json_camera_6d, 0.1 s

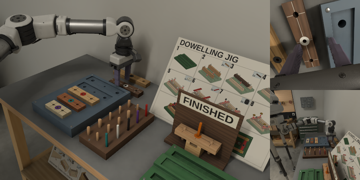R -53 -42 1066, -7 85 53, -61 38 -69, 52. Base. Camera 571, 5 -84 -54
{"arm": {"position": [-0.053, -0.042, 1.066], "rotation": [0.787, 0.371, -0.492, -0.613, 0.383, -0.692], "gripper": 0.052}, "base": [0.000, 0.000, 0.000]}

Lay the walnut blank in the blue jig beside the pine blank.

{"arm": {"position": [-0.038, -0.038, 1.084], "rotation": [0.787, 0.373, -0.492, -0.614, 0.390, -0.687], "gripper": 0.052}, "base": [0.000, 0.000, 0.000]}
